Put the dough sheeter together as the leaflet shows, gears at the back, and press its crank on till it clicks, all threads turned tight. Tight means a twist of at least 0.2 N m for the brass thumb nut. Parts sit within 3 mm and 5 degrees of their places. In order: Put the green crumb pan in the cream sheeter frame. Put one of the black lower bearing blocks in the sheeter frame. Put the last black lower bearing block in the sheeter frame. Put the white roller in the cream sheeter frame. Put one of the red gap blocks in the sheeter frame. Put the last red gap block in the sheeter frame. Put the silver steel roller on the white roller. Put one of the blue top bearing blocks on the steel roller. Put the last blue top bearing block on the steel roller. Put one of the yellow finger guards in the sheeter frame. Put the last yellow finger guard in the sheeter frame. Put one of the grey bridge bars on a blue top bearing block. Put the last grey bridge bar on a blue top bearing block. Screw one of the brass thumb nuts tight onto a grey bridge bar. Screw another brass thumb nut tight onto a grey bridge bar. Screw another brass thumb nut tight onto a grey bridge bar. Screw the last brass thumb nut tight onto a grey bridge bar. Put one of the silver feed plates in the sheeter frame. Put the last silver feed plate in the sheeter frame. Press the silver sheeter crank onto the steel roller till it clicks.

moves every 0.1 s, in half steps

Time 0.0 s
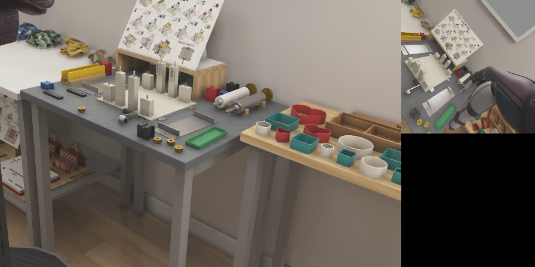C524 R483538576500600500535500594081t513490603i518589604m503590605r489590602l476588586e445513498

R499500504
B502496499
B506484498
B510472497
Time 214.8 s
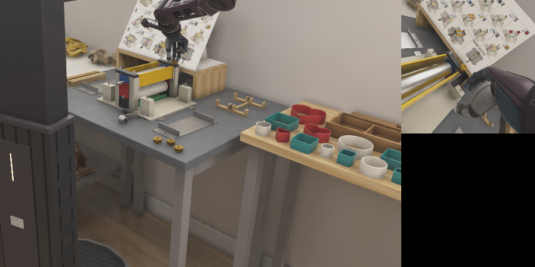C524 R486604640501600500533500594037t512514604i520563606m505564606r492534556l482533550e520533571

R492530398499484502500
R492530398497484501500
R494530399498484499500
R493530396500484500500
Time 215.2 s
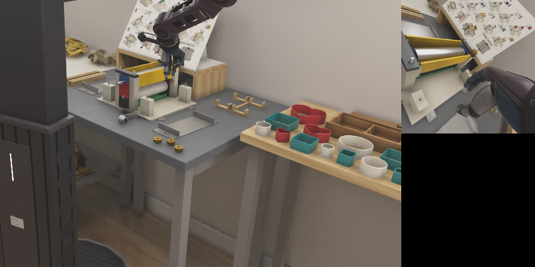C524 R485610618501600500522500598037t512514604i520563606m505564606r492534556l482533550e520528556

R494530399500484500500
R495530397500484500500
R494530399499484502500
R494530399497484501500
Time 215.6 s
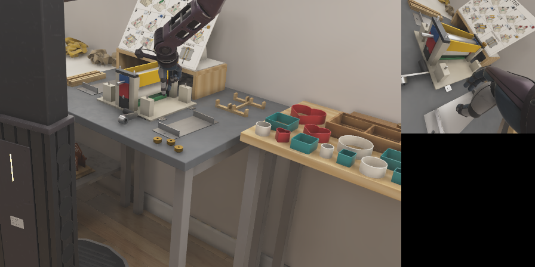C524 R484616597500600500511500599037t512514604i520563606m505564606r492534556l482533550e518523547

R494530399498484499500
R494530399500484500500
R492538409500484500500
R493552418500486500500
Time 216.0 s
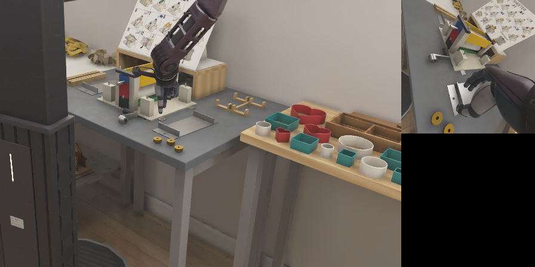C524 R483623575500600500499500600037t512514604i520563606m505564606r492534556l482533550e517522544

R496554445500490500500
R497548473
R498532495
R497514501
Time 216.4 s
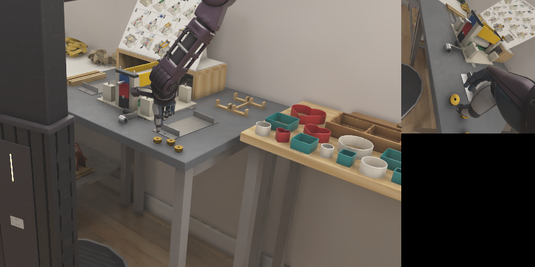C524 R483633567500600500494500600037t512514604i520563606m505564606r492534556l482533550e516531545

hold
hold
hold
hold
R500500504
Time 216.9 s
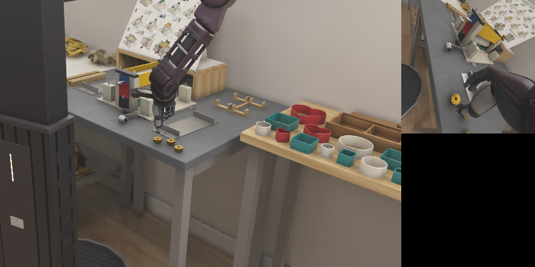C524 R483634567500600500495500600037t512514604i520563606m505564606r492534556l482533550e516531545

hold
hold
hold
R497520503e498522512
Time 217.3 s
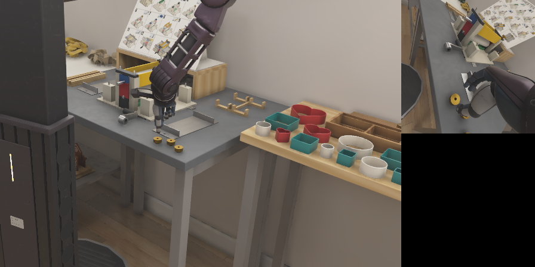C524 R483634568500600500495500600037t512514604i520563606m505564606r492534556l482533550e516531546

R495540502e495540519
R497548503
R497542501498500499500
R497526501
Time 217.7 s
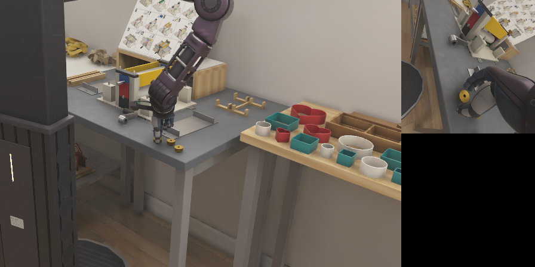C524 R482643568500600500495500600037t512514604i520563606m505564606r492534556l482533550e515539549

hold
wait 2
Rt500505501i500494500m500494500
hold
Rt500505500i500494499m500494499
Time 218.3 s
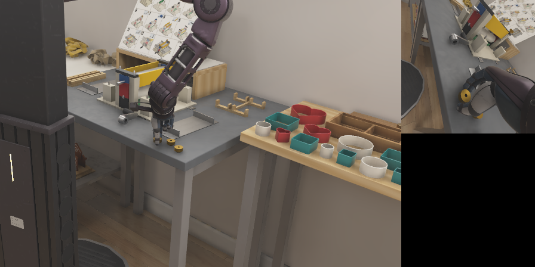C524 R482644568500600499495501600029t512517605i520559606m505560606r492534556l482533550e514540549

Rt500505500i500494500m500494500
Rt500506500i500494500m500494500
Rm500495500
Rt500501500i500498500m500499500
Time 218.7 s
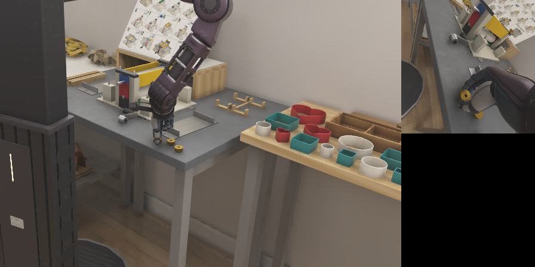C524 R482644568500600499495501600020t512521605i520554606m505555606r492534556l482533550e514540549

Rt501506498i500497499m500497498r500500499l500500499
Rt501510497i499495498m500495498r500500498l500500498
Rt501514496i499494498m500494497r500500497
R497488501t501513497l500500498
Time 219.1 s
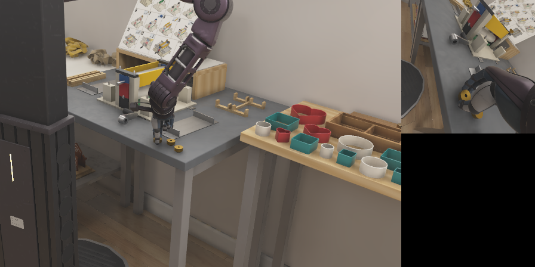C524 R482644568500600499495501600019t513522604i520553605m506554605r492534554l482533549e514540549

R497466503m499493498r500500498l501500498
R499440515i499494498r500500498
R498418533500498500500r500500498l500500498
R494416560500496500500
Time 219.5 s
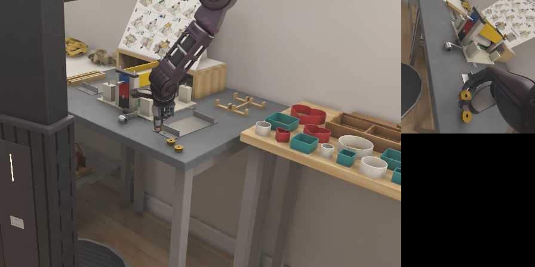C524 R482632571501600499494501600018t513522605i520553605m505554606r492534552l483533546e517530546

R491432584500494500500r500500498l500500498
R491450602500492500500
R490462610502492501500r500500498l500501498
R488468613502492501500
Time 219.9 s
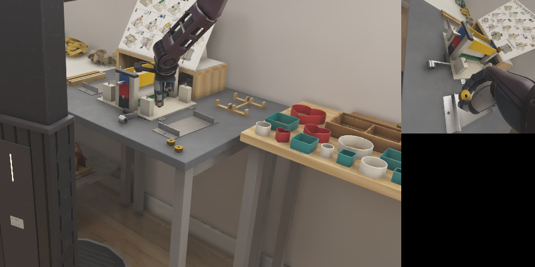C524 R481621590501600499489501599018t513522605i520553605m505554606r492533550l482533545e518523547

R488468613500492500500
R488468613500492500500r500501499l500501499
R489468612500492500500
R489470612500494500500e510518564
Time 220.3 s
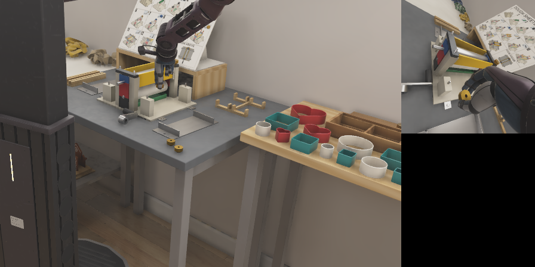C524 R479614614501600499483501599018t513522605i520553605m505554606r492534548l482535543e520528555

R488470613500494500500
R491470612500492500500r499501499
R490470610500492500500
R489470612500492500500
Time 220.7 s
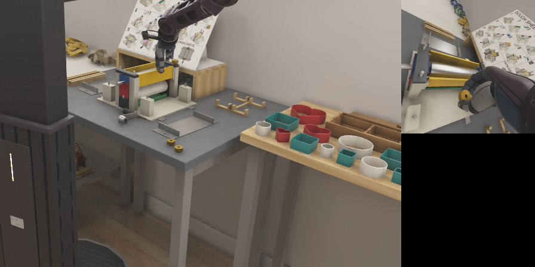C524 R477608638501600499478501598018t513522605i520553605m505554606r491535547l482535543e521531572

R489468612500492500500
R489468612502494501500e490484593
R487468611502494501500e483482594
R488476609500492500500e477482592
